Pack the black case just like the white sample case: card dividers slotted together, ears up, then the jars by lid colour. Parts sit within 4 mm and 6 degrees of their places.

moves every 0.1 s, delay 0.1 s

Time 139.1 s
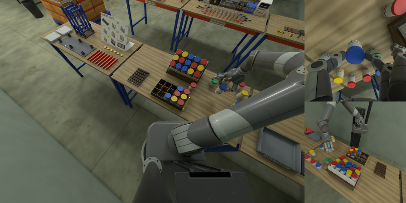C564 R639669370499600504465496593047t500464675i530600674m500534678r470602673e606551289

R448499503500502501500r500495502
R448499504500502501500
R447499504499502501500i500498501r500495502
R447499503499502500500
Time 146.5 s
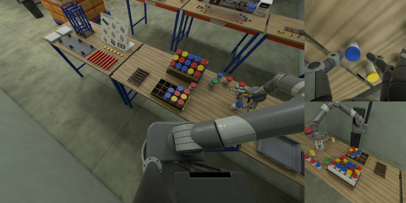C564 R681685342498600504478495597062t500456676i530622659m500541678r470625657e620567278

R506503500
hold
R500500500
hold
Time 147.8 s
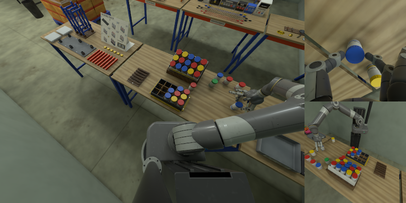C564 R684694342499600504477496597053t500460676i530621660m500536678r470624657e624574279

Rt500504500i500503497m500493499r500499501
Rt500512498i500500499m500482496r500496504
Rt500518495i500496503m500472491r500493506
Rt500519495i500494505m500472491r500490508
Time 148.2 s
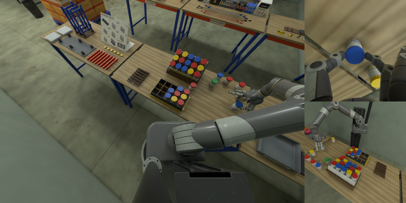C564 R684694342499600504477496597049t500462676i530619662m500534678r470623659e624574279

R500499500t500520495i500495504m500471491
R500493500i500496502r500492506
R499485500i500497502r500493505
R495472501i500497502
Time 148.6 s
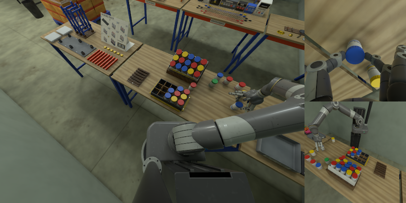C564 R684693342499600504477496597047t500463675i530611668m500533677r470613667e624573279

R488461504i500494504m500470490
R479458508i500496503e483471496
R468462511e481470497
R460472514e479471501
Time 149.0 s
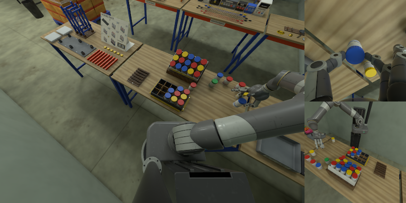C564 R678678344499600505477495597047t500463675i530606672m500534678r470608670e618563278

R454482517i500502498e479475504
R450491518e481479505
R450496518e482482507
R449499518i500496502e483485509
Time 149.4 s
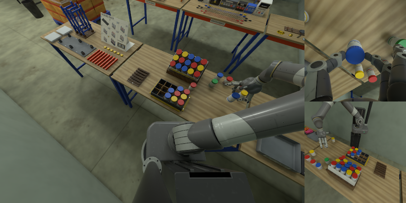C564 R659669351500600504477496597047t500464675i530606671m500534678r470608670e608551278

R449500518i500493504e484487509
R449499518e484488510
R450499517i500495503e484488511
R450499517e484490512
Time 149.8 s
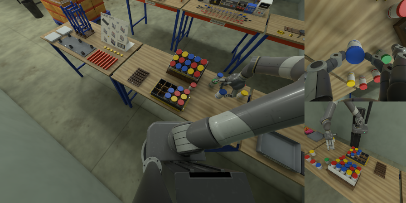C564 R636669359499600504477496597047t500464675i530601674m500534678r470608670e600544283

R450500518e484491513
R449499518e484492514
R449499518e485493514
R450499518500500500500e485495515
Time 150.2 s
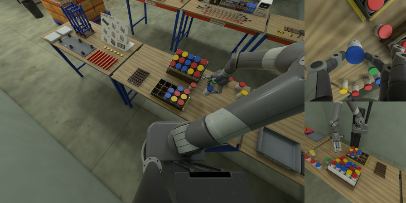C564 R613669367499600504477496597047t500464675i530599675m500534678r470608670e593539288

R450500517
R450499517
R450499518500500501500
R449500518
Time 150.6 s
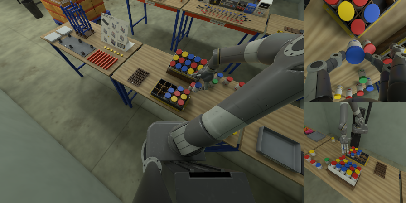C564 R590669375500600504478496597047t500464675i530599675m500534678r470608670e585537296

R450500518
R450500518e487502519
R451500517e488504519
R456501515e488504518
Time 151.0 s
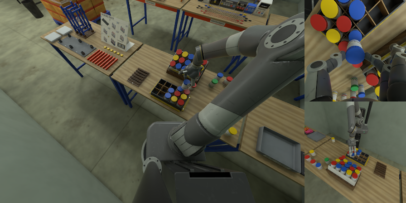C564 R568669383499600504478496597047t500464675i530599675m500534678r470608670e579537305

R464502513e489504516
R476502509e492503512
R486502505e496502507
R493502502e499502504
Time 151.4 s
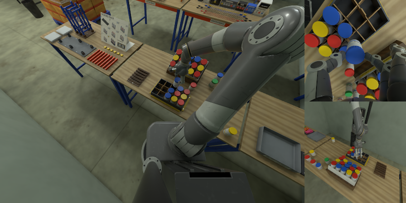C564 R552670388499600504478496597047t500464675i530599675m500534678r470608670e574539312

R497501501e500501502
R499500500
hold
hold
